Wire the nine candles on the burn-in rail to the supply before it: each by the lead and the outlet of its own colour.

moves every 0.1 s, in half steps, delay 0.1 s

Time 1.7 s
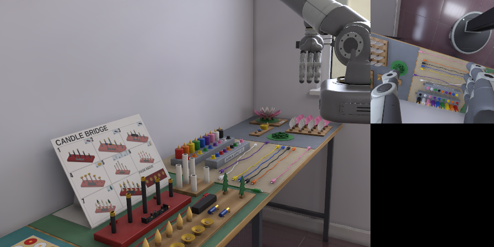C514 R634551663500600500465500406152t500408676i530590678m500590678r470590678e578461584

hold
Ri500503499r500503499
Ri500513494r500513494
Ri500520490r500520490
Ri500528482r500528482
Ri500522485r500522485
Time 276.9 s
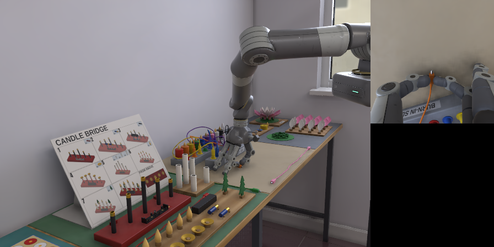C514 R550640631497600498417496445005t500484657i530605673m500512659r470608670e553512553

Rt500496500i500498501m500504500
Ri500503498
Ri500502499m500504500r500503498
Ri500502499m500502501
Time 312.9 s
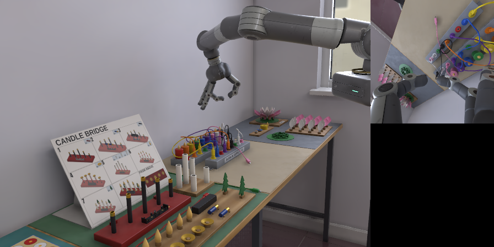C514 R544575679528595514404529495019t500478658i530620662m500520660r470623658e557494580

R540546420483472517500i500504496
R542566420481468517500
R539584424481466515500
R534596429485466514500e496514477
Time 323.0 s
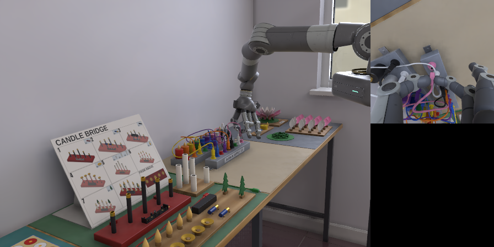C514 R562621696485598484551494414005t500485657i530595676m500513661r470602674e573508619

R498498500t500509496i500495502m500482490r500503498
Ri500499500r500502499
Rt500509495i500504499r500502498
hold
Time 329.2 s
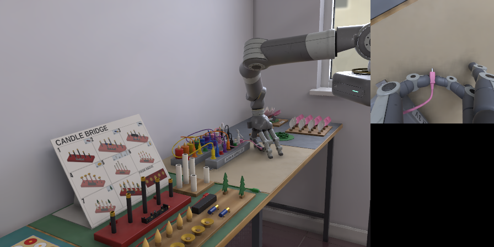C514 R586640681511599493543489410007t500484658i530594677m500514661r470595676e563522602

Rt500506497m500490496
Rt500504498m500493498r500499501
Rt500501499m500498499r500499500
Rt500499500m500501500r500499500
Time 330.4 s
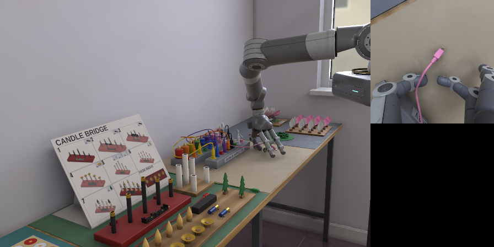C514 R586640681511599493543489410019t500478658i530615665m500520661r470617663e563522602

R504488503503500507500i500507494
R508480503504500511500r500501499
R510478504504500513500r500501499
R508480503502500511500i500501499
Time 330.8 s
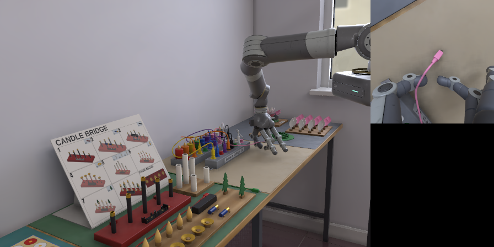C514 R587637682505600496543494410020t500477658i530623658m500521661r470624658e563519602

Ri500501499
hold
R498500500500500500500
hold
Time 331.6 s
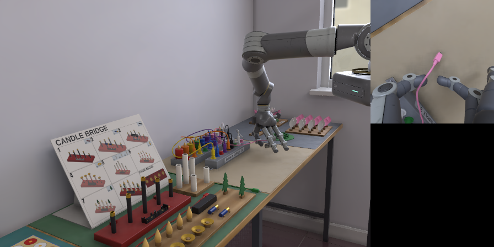C514 R588636682502600497542496409020t500477658i530624657m500521661r470624657e563516603

R517506474504516503500
R520504477504520501500
R521502493502526500500
R523498510498530500500
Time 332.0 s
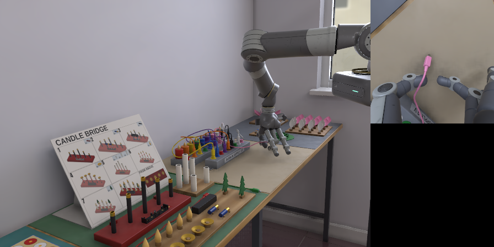C514 R592637677500600500529500404020t500477658i530624657m500521661r470624657e562514600

R523496522496532499500
R522496524496532499500
R517496519496524499500
R510496512498514500500
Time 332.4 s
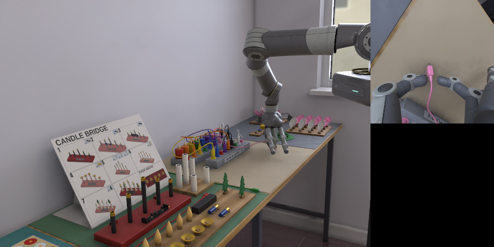C514 R596636681500600497506497400020t500477658i530624657m500521661r470624657e565513606

R505498507500508500500
hold
hold
hold
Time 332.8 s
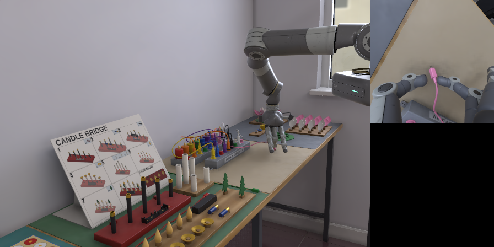C514 R597636683500600497501497400020t500477658i530624657m500521661r470624657e566512609

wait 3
R502504498500496488500
R505508497502492474500
R503512494504490464500e475558445
R505512497507490461500e476568437
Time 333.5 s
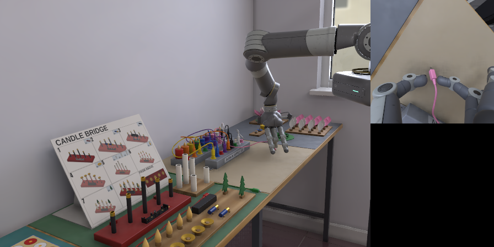C514 R598637682509600497503497400020t500477658i530624657m500521661r470624657e564516605

R507512497508492467500
R504508499506494477500
R502502500502496488500
hold
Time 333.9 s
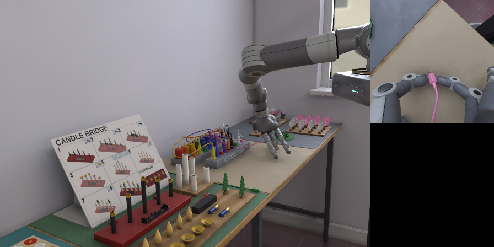C514 R600639682533594503509500400020t500477658i530624657m500521661r470624657e560528594

R500500500
hold
hold
hold
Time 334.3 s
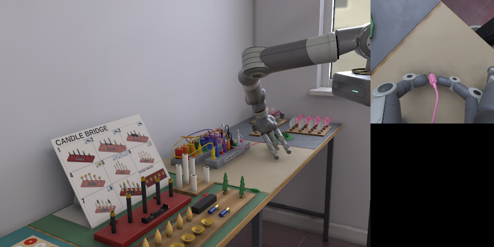C514 R600639682534594503510500401020t500477658i530624657m500521661r470624657e560528594

R500502498t500505500m500494500
R501504496
hold
Rt500504500m500494499
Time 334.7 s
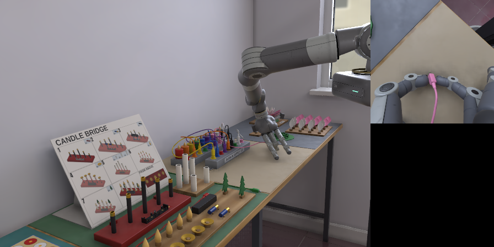C514 R600639681534594503510500401012t500481658i530624657m500516661r470624657e560529593

Rt500499500m500498499
Rt500501498i500498502m500496497r500497502
Rt500502497i500493506m500494496r500493506
R500498500t500504497m500494496r500493506
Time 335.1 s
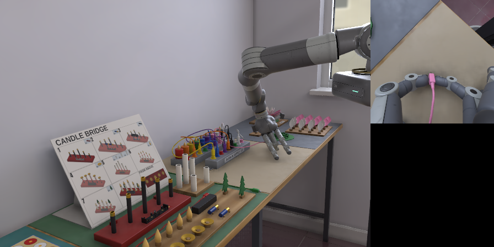C514 R600639681534594503510500401010t500481658i530624658m500514660r470623658e560529593

R500494500t500505498i500492506m500494498r500492506
R500488500i500492506r500492506
R500480500i500492506r500492506
R502476500i500492505m500493498r500492505
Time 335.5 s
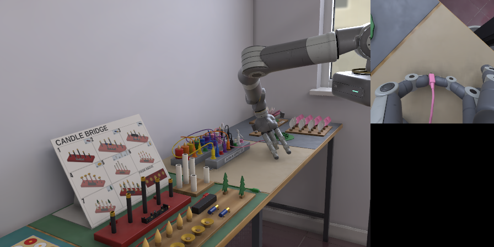C514 R600638681534594503510500401008t500482657i530614665m500513659r470615665e560528593

R502476498i500492505r500492505
R500478498t500505498i500492505r500492505
R498486500i500492505r500492505
Ri500492505r500492505
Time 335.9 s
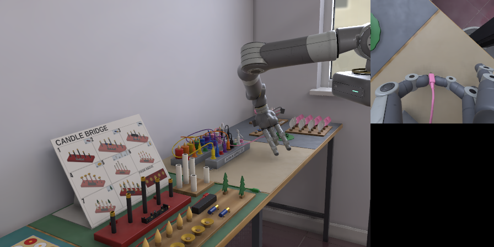C514 R600632681534594503510500401008t500482658i530605671m500513660r470606671e559524592

Ri500493503r500491504
hold
hold
Rt500510494i500503499m500486492r500503499
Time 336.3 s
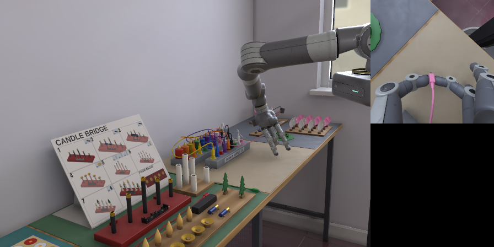C514 R600632681534594503510500401008t500482658i530597675m500513660r470596675e559524592

R502496500t500516490i500504498m500476484r500505498
R504484501500500502500t500520487i500501499m500471479r500502499
R506466501499498504500i500498501r500498501
R506436501498492512500t500520487i500497502m500471480r500497502
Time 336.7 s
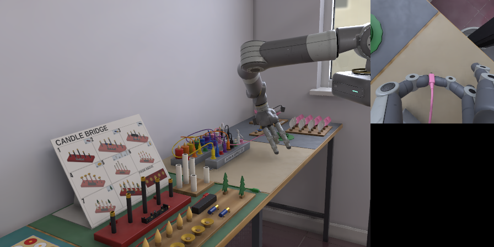C514 R601630682533594503510500401006t500483657i530599674m500512659r470599674e559523592

R504410501497486520500i500497502r500497502
R504396501494484523500i500497501e505404509
R502392500492484525500e513402516
R482396509489482529500e524398526
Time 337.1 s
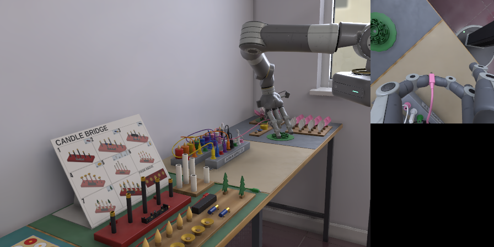C514 R601610682518598503521499402006t500483657i530595676m500512659r470596676e559506593

R458408519487478530500e534406538
R428440528485478530500e538434549
R405470537485480528500e537464555
R392490540485482526500e537486559
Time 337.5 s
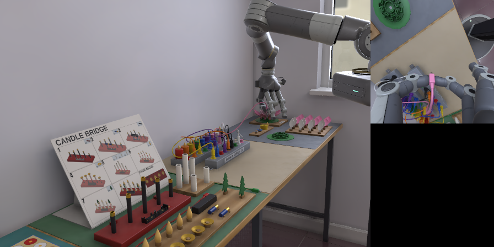C514 R589593686496600495537497407006t500483657i530595676m500512659r470596676e565487600

R392504540485482526500e538504563
R403528536486484524500
R420554529488488520500
R451582516494494511500
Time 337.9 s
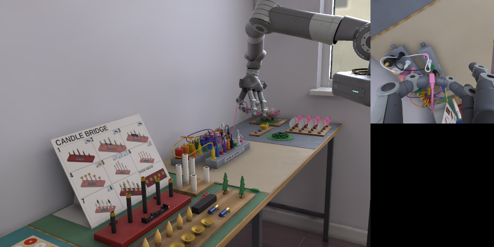C514 R566596694481597483549494413006t500483657i530595676m500512659r470596676e573488614

R481598505
R496594499
R500578498502500502500
R500556498
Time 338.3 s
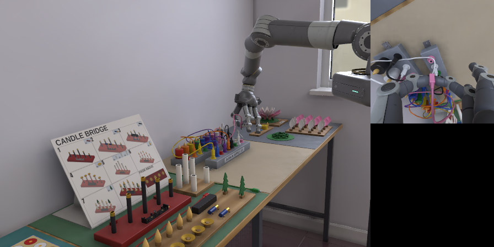C514 R562615695479596481551494414006t500483657i530595676m500512659r470596676e576501621

R500534498
R500516500
hold
hold
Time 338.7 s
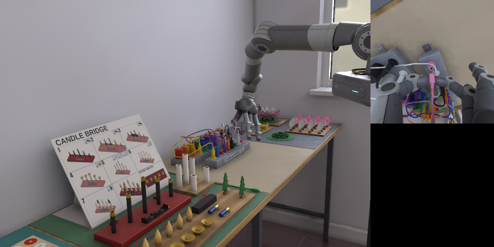C514 R562622695478596481551495414006t500483657i530595676m500512659r470596676e576507623

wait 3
Rt500520486m500471481r500499500
hold
hold
R500502500
R500506500500500498500
R500510500499500496500
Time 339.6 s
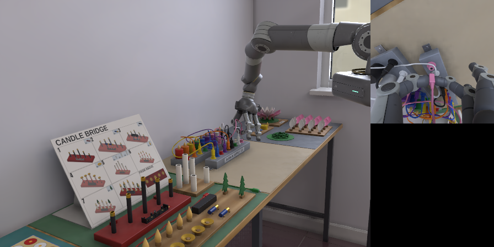C514 R562622695478596481551495414006t500483658i530595676m500512659r470594676e576507623

R500512498499500496500
R500510500
R498508500t500520487m500469478
R500510500
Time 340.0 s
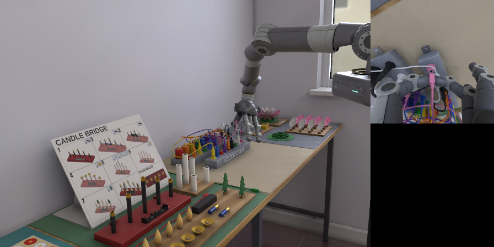C514 R562625695480596480551493414006t500483658i530595676m500512659r470595676e576509623

R500510500
R500510500
R500512500
R500514500
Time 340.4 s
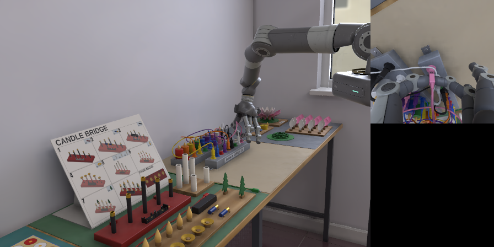C514 R562626695480596481551493414005t500484658i530595676m500512659r470595676e577511623

R500516500
R500518500
R500520500
R500524500
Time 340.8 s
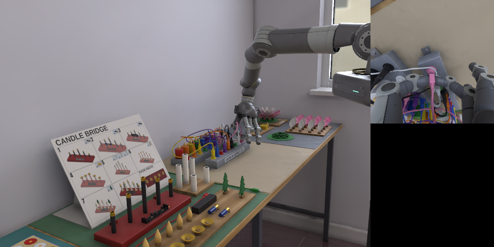C514 R562627695480596481551493414006t500484657i530595676m500512659r470595676e577511623

R500524500
hold
hold
R500508500t500518489i500501500m500470480r500502499
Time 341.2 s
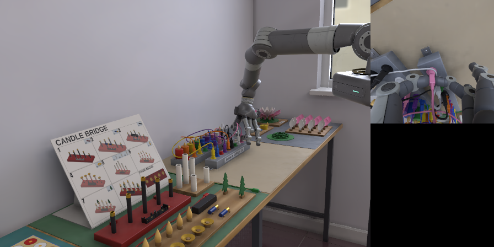C514 R562629695480596481551494414006t500484657i530595676m500513659r470595676e577512623

R498502500t500511494i500511494m500481489r500512494
R498500500t500501499i500520489m500497498r500523486
Rt500496501i500527482m500506501r500522486
R500498500t500495501i500520486m500507501r500516489
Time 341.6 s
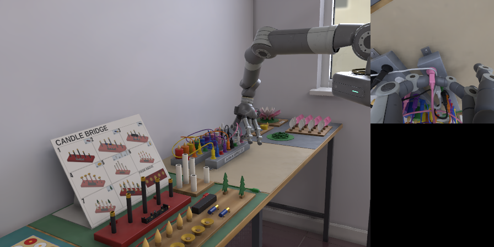C514 R562628695480596481551493414007t500483657i530608669m500513659r470609668e577512623

R500494500i500512491m500507501r500511492
R500492500m500505501r500507494
R498492498t500499500m500504501
hold
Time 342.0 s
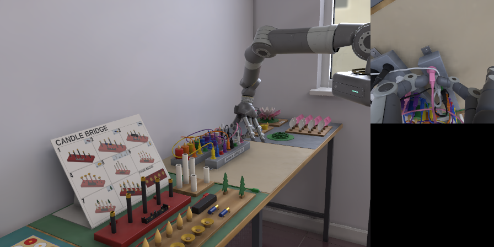C514 R562627695480596481551493414017t500479658i530625657m500520660r470623658e577511623

R500500500
Rm500501501
Rm500500501
Rt500505500m500497500
Rm500495500
